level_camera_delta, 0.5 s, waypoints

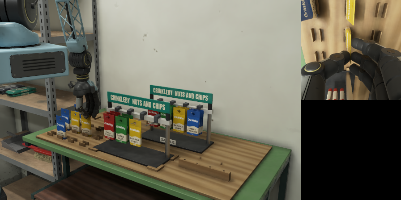R -310 481 1499, 6 99 9, 57 -11 82, 0, tips 0 -12 176, 30 8 178, 0 9 179, -30 8 177. Camera 614, 0 26 96, 100 0 0

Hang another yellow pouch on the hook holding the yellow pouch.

R504469488500500500500t500505499i500498499m500495498r500499500
